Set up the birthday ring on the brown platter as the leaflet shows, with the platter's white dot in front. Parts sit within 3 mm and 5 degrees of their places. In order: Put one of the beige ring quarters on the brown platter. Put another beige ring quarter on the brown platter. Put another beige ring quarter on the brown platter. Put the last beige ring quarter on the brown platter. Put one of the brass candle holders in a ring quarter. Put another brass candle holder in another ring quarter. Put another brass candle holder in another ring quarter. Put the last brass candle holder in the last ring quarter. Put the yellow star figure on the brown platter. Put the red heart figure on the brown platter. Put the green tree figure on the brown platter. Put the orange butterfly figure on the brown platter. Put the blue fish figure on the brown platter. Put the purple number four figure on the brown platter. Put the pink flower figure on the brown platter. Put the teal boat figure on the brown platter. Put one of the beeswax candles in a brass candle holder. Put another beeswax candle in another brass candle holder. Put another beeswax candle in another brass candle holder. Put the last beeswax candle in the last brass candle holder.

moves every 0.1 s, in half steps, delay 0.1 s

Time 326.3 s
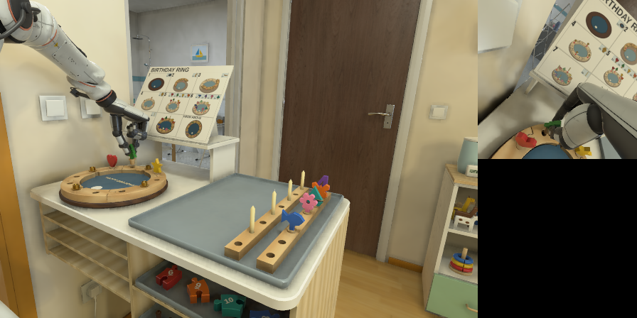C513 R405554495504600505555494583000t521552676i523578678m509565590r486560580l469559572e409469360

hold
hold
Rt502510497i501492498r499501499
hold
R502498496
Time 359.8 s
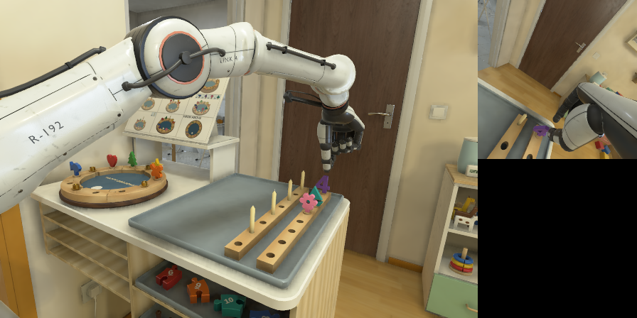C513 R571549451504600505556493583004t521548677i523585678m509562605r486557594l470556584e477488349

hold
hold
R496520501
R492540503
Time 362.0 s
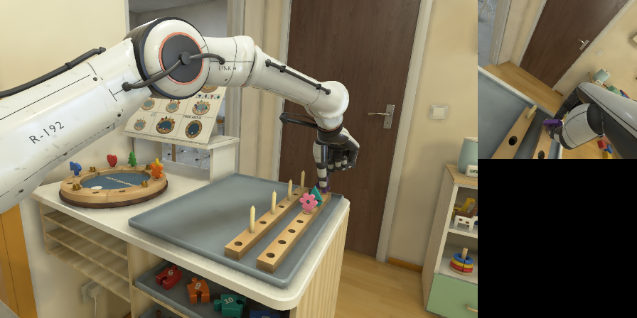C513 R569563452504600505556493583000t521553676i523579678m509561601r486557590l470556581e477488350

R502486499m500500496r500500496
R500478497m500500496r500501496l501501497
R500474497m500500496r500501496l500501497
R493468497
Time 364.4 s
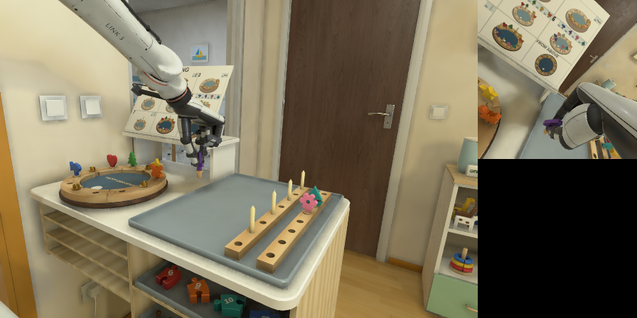C513 R466548449505600506556492583000t521553676i523579678m509563590r486560580l469559572e424449319

R395500494
R393500496
R393500496
R396500496
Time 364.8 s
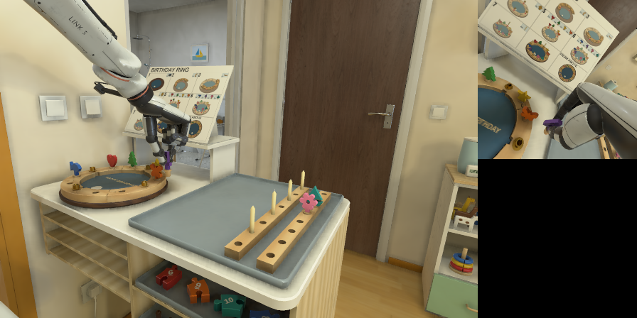C513 R443548448505600506556492583000t521553676i523579678m509563590r486560580l469559572e420448316

R393500496498498504500
R393500496
R393500496t502509498m500501499r499501499
R392500494
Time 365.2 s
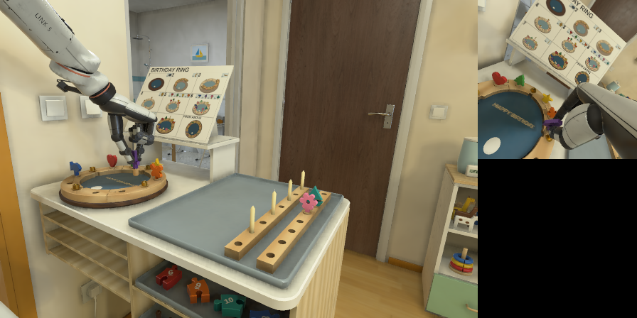C513 R422547447504600506555493583000t521553676i523579678m509563590r486560580l469559572e418448316

R395500494
R393500496
R393502496
R399506497
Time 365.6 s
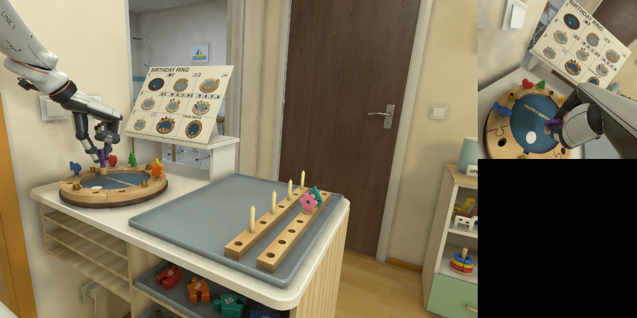C513 R396547447504600506555493583000t522553677i523579678m509564589r485561579l469559572e412449320

R403514496
R428524495
R460532496
R486528498
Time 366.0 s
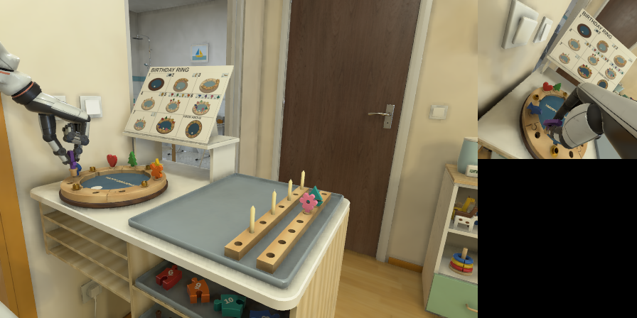C513 R377551446505600506555493583000t522552677i523579678m509564589r485561579l469559572e407451325

hold
R502502499
hold
hold
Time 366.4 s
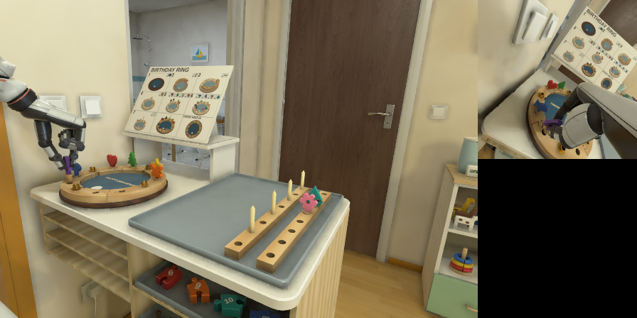C513 R376553446504600505555493583000t522552677i523579678m509564589r485561579l469559572e406451326

hold
R502502499
R502506499
R502510499500502500500
R502512499
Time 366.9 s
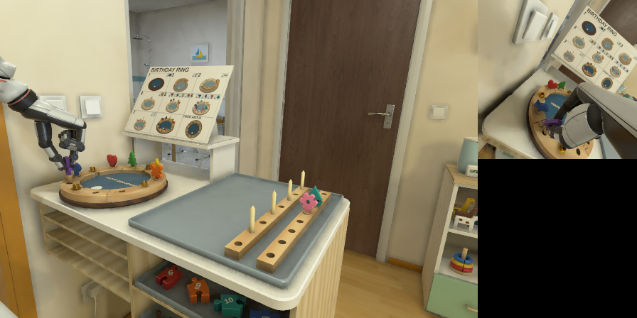C513 R376554446504600505556494583000t522552677i523579678m509564589r485561579l469559572e406451326

R502510499
R503510498
R503512498
R502512499
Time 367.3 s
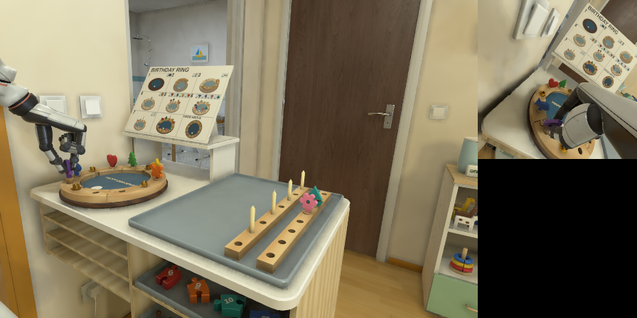C513 R376556446504600505556494583000t522552677i523579678m509564589r485561579l469559572e406452327

R502512499
R503512498
R503512498
hold
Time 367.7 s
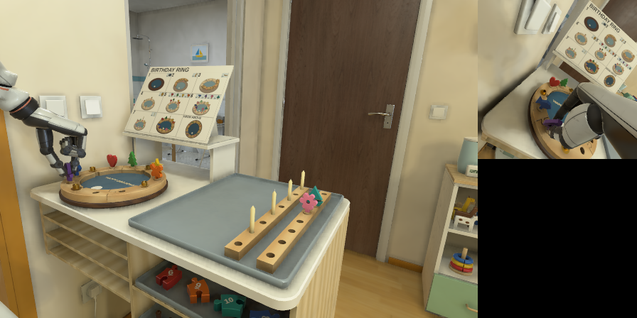C513 R376559446504600505556494583000t522553677i523579678m509564589r485561579l469559572e405452328

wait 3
Rt501507498i501493498
Rt500503499i500498499
Rt500499500i500501500
Rt500499500i500501500
Rt500498500i500502500
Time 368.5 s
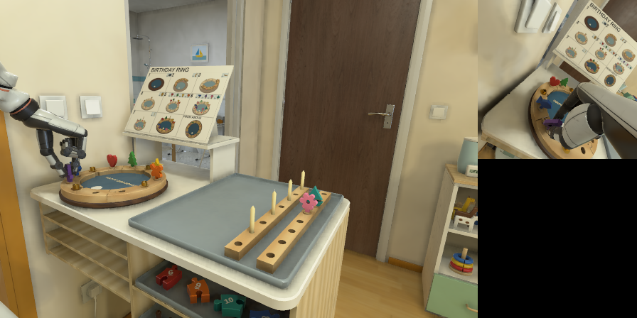C513 R376559446504600505556494583000t522551677i523580678m509564589r485561579l469559572e405452328

Rt500498500
Rt500496500i499505500
Rm500499502r500499501l500499501
Rt500498500m500498507r500500505l501498505
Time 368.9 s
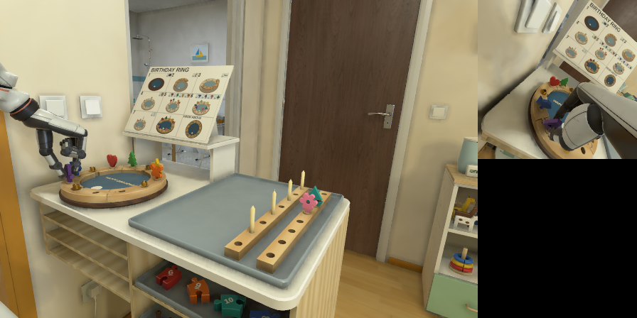C513 R376559446504600505556494583004t521548677i523583678m509564589r485561579l469559572e405452328

Rm500496508r500498505l500498504
R500498497m500499509r501497509l501498508
R500484497r501499506l500499505
R503470498m500501506r500500505l501500504
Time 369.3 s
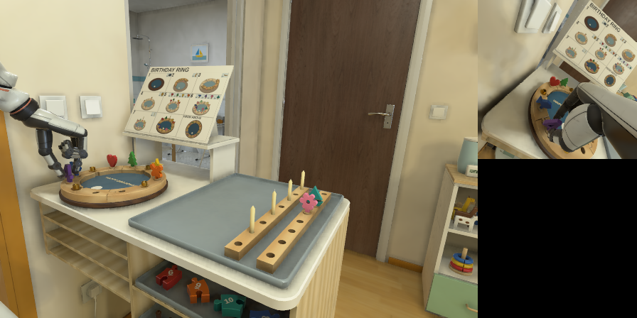C513 R376559446504600505556494583005t521547677i522586679m509561599r486557587l469556579e405452328

R503460498t500501500m500500503r499500503l501500502
R505454496m500500503r499500503l501500502
R516452496m499500503r500500503l500500502
R537454493r500499502l500500502
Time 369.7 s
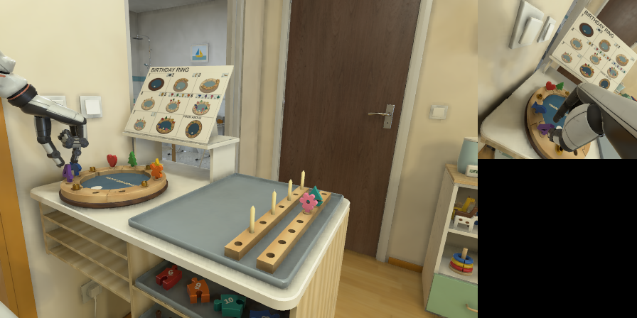C513 R377548446504600506556493583005t521548677i522586679m509562604r486558592l469556583e408450324

R567462486
R590474482l501499501
R601486479
R604494480
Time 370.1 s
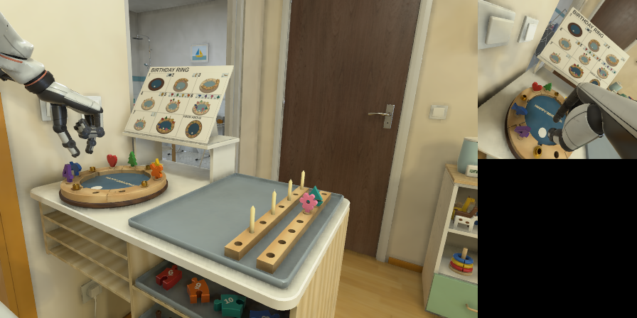C513 R392542443503600505556494583005t521548677i522586679m508561605r486557594l470556584e413448317

R604500480
R602502481
R605502481
R604502480
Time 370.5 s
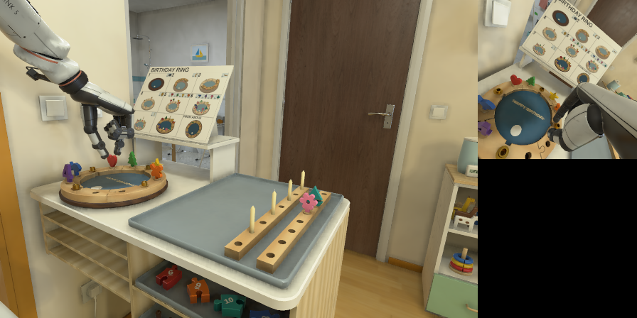C513 R415542439503600505555494583005t521548677i522586679m508561605r486557594l470555584e418447308

R602504478500502497500
R602504481
R604502480
R605502478
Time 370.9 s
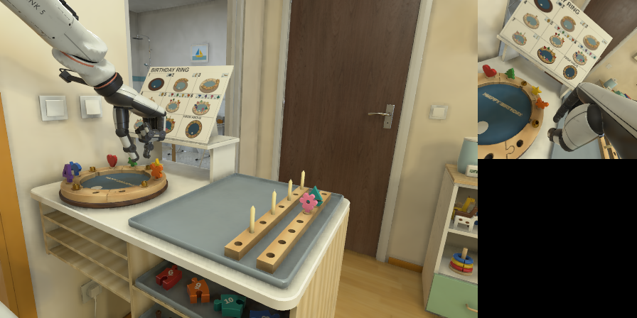C513 R437542435503600505556494583005t521548677i522586679m508562605r486557594l470555584e419447302

R604502480i501500500
R604504480
R601504479
R604504480i499500500
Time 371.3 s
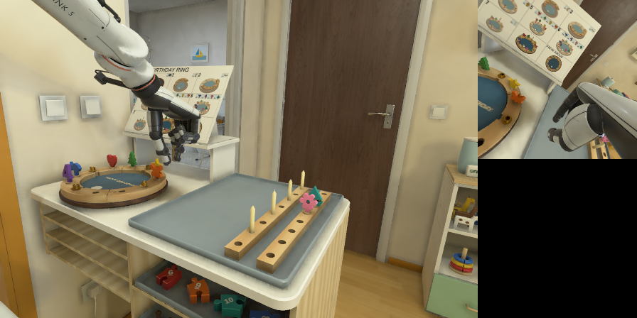C513 R462542430503600505556494583005t521548677i523586679m508562605r486557594l470555584e419447302

R605504478
R605502478
R605502478
R604502480
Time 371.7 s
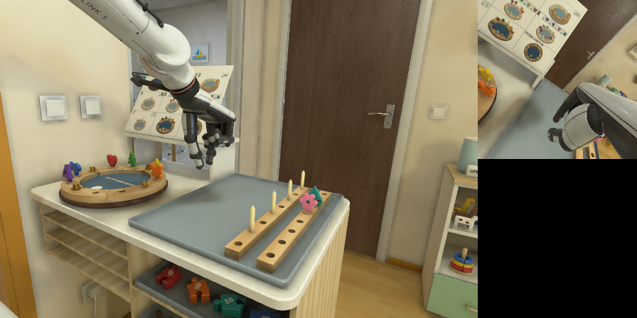C513 R482543427503600505556494583005t521548677i522586679m508562605r486557594l470555584e421447305

R607504477
R604504477
R604504477
R602504478
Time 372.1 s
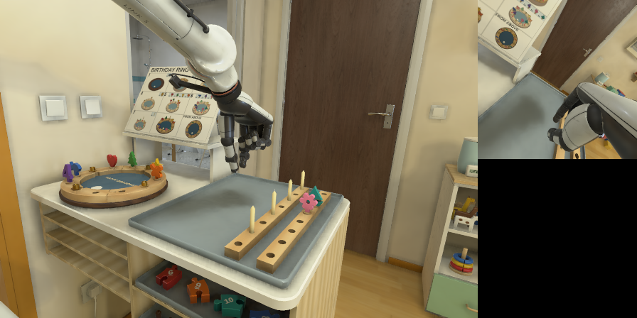C513 R508543422503600505556494583005t521548677i522586679m508562605r486557594l470555584e430448313

R602504478
R602504478
R602504478
R601506479
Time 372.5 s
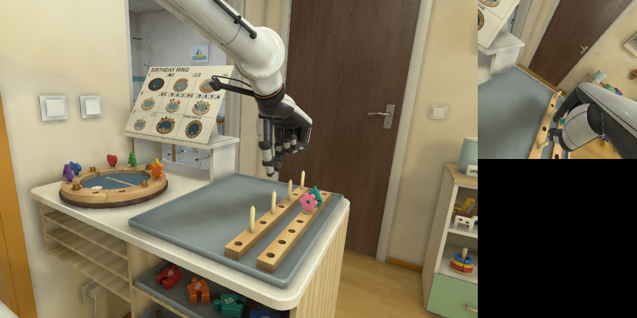C513 R527544419503600505556494583005t521548677i522586679m508562605r486557594l470555584e438450318

R596514480
R588520481
R558528485
R529530492
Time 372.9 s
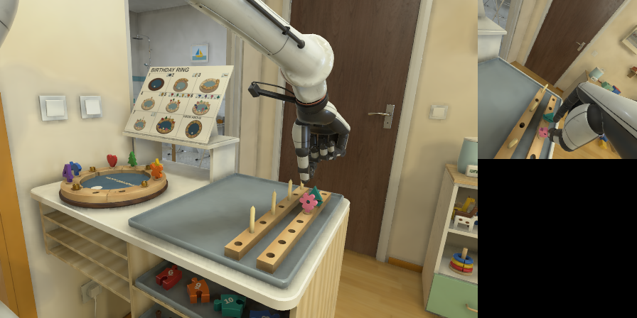C513 R547547415502600505556494583005t521548677i522586679m508562605r486557594l470555584e451455323

R509518496
hold
hold
R499502498
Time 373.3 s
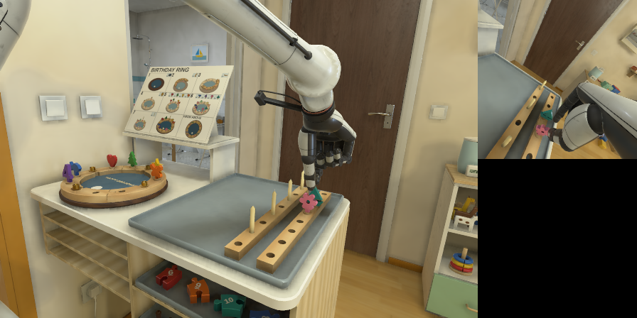C513 R549550414503600506556494583005t521548677i522586679m508562605r486557594l470555584e453457324

R499506498
R494520502
R487536507
R491546504
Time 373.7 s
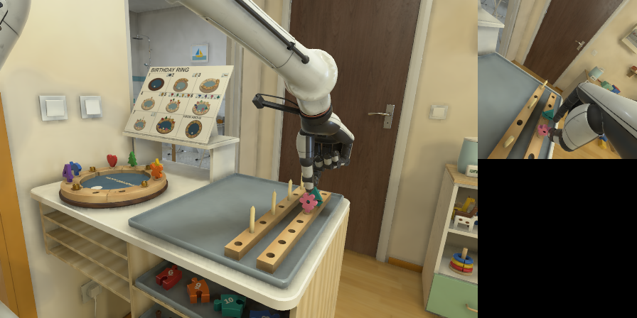C513 R548553415503600506556494583005t521548677i522586679m508562605r486557594l470555584e453457324

R499544498
R502544496
R500538497
R500522497
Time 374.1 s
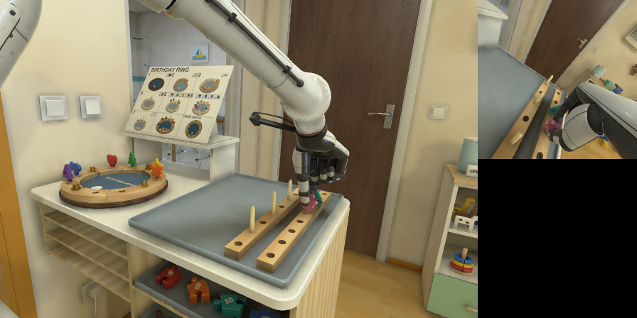C513 R547562416503600505556494583005t521548677i522586679m508562605r486557594l470555584e455458326

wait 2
R500502497
Rt500503500i500496500
Rt500505500i501494500
Rt500505500i501493500
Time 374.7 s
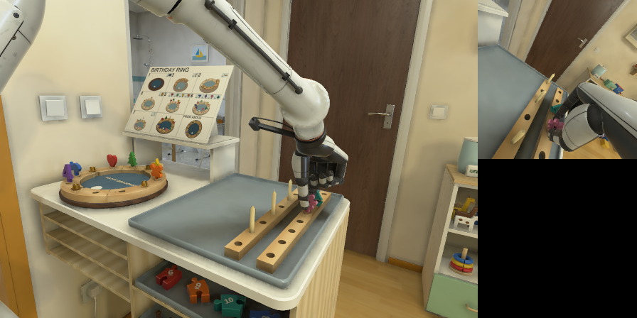C513 R547564416503600506556494583002t521549677i522584679m508562605r486557594l470555584e456459327

Rt500505500i501493500
Rt500501499i500497499
Rt500505498i500494497m500500499r500501499l500500499
Rt501509497i502491496m501500495r500500496l501500496
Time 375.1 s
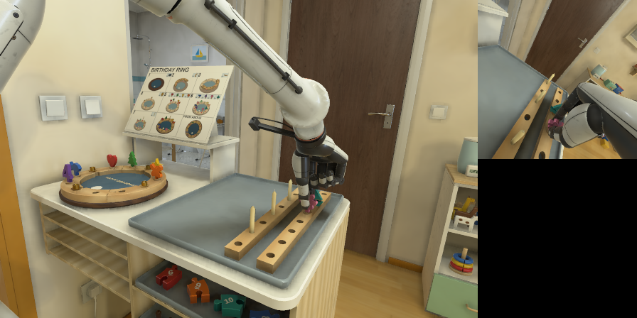C513 R547564416503600506556493583000t521552677i523580679m508562605r486557594l470555584e456459327

Rt501511497i502490497
R502500496m500500495r500500496l501501496
R502492496m500500495r500500496l501501496
R500482497r500501496
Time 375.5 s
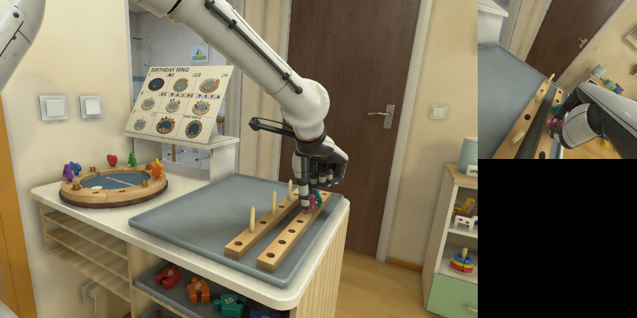C513 R547564416503600505556494583000t521553676i523578678m509562600r486557589l470556580e456459326

R500476497t501510497i501491497m500500496r500501496l500501497
R499472498m500500496r500501496l500501497
R486464501
R467454506t502509497m500500496r500501496l500501497
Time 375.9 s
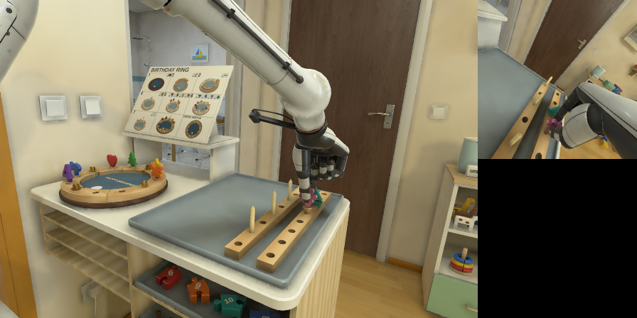C513 R547558416503600506556493582000t521554676i523577678m509562594r486557584l470558576e453457325

R438458513
R417472518m500501497r499502498l500501498
R420486519
R432494515m500502498r499502499l500501499
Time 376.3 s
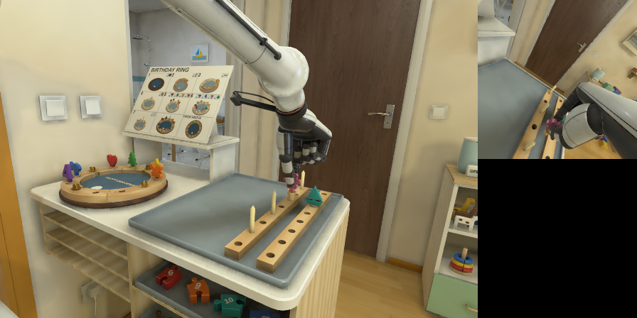C513 R532549420504600506556493582000t521553676i523577678m509563591r486559581l469559573e442452321

R435500512
R431500513
R416502516
R402500519
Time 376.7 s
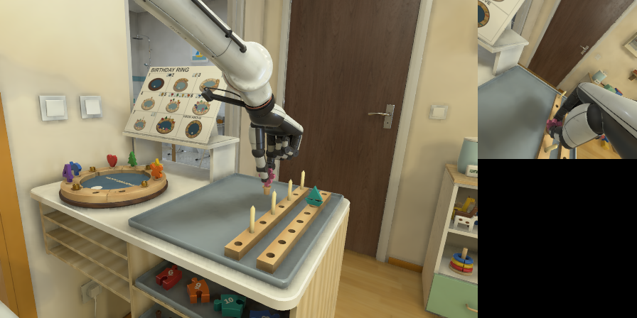C513 R519549423504600506556493582000t521553676i523577678m509564589r485560580l469560572e436450318

R396500516
R396500513
R395500512
R398500512500498503500
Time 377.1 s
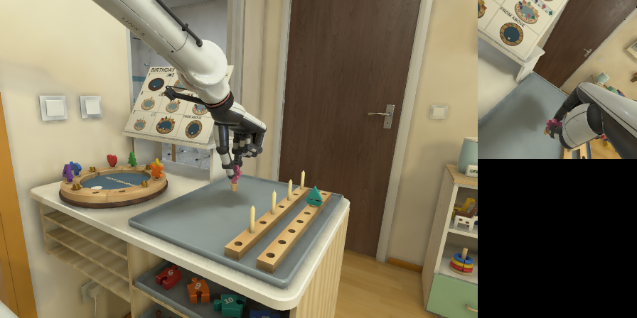C513 R496549427504600506556493582000t521553676i523577678m509564589r485560580l469560572e427448313

R394500510
R397500508
R397500505
R397500505
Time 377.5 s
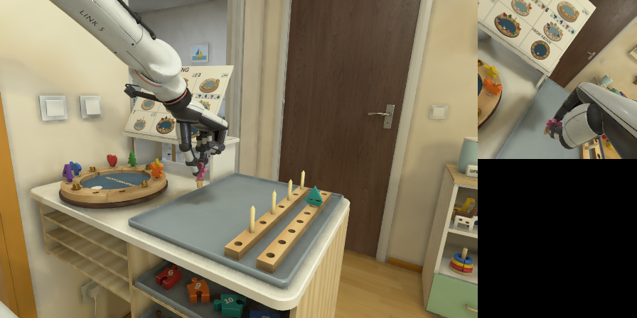C513 R470548430505600506556493583000t521553676i523577678m509564589r485560580l469560572e420447305

R398500502
R395500502500498503500
R396500499
R394500497
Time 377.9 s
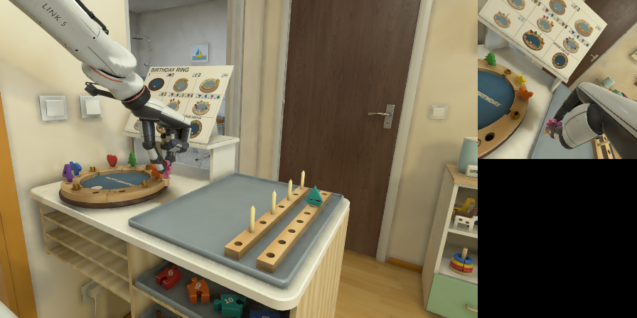C513 R446548431505600506555492583000t521553676i523577678m509564589r485560580l469560572e419447300

R397500498
R400500498
R409502497
R416504496
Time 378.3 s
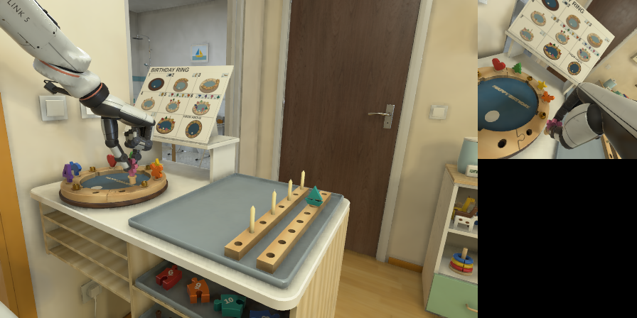C513 R426548431505600506555492583000t521553676i523577678m509564589r485560580l469560572e419447299

R416512496
R418520495
R443528497
R474530499
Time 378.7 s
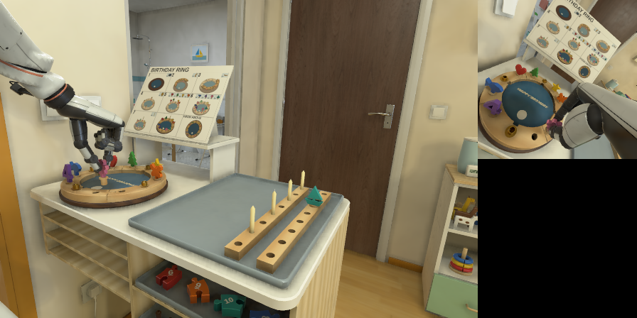C513 R408550430505600506555492583000t521553676i523577678m509564589r485560580l469560572e419447303

R494522499
hold
hold
R503502498
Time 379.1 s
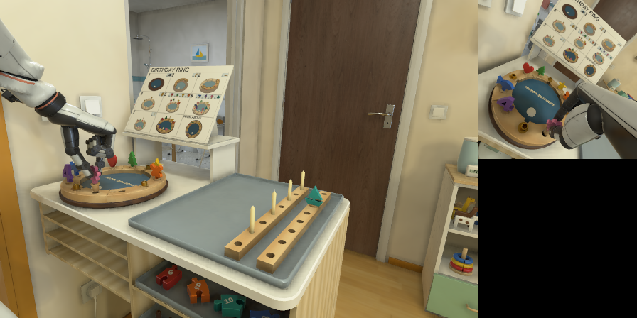C513 R404554430504600506555493583000t521553676i523577678m509564589r485560580l469560572e418447306

R503506498
R500510497
R500512497
R503512498t503510497r500501499
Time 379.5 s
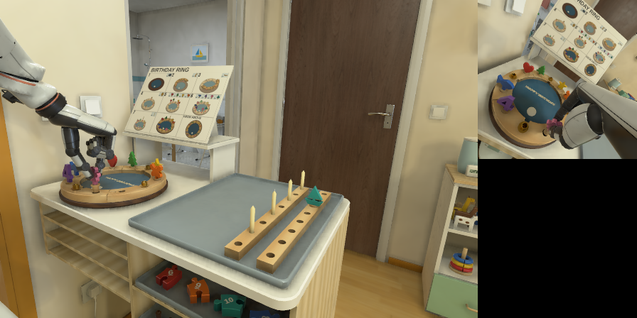C513 R404555430504600505555493583000t521553676i523577678m509564589r485560580l469560572e418447306

R503512498
R502512499
R502512499
R502510499
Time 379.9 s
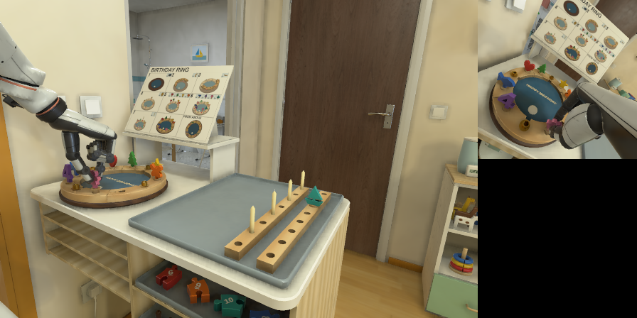C513 R404558430504600505555493583000t522553676i523577678m509564589r486561579l469560572e417447307

R502510499
R502510499
hold
R502500499
